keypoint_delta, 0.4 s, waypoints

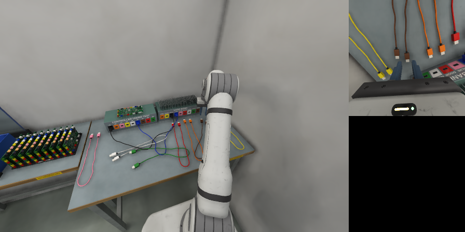R 208 563 713, 0 100 0, -100 0 9, 27. Base. Camera 644, 0 64 77, 100 0 0

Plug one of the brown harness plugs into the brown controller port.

R499566496500499500500499499 B500500500
